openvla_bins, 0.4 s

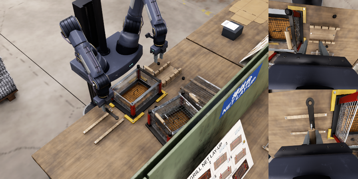R -163 107 1643, 3 67 74, 69 -56 47, 15. L 153 -193 1813, 3 66 75, 70 -55 45, 40. Base. Camera 1430, -4 -66 -75

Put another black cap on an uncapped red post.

174 71 147 128 128 126 1 199 148 155 127 127 127 93 128 128 128
